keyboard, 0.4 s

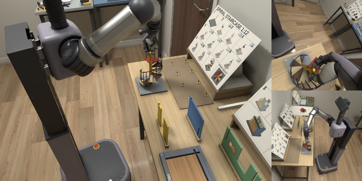R 43 635 994, 20 91 -37, -43 42 80, 16, tips 9 24 104, 21 52 105, 5 52 105, -9 36 47. Base. Camera 856, -3 67 74, 100 5 0

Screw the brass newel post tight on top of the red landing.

> z8 thumb -10 -29 9 index 3 15 4 middle 1 17 6
